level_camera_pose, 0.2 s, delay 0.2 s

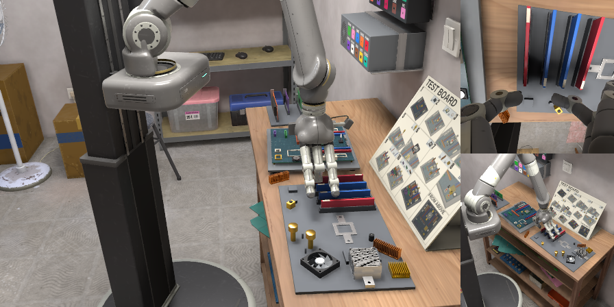R 180 652 1123, 0 100 -6, 4 -6 -100, 48, tips 0 -37 158, 30 123 159, 0 35 160, -30 124 157. Base. Camera 717, -3 46 89, 100 7 0
R545663531500600494504494400048t500500500i500500500m500500500r500500500 B500500500

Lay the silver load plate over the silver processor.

R550662514503600496558495419048i500503497
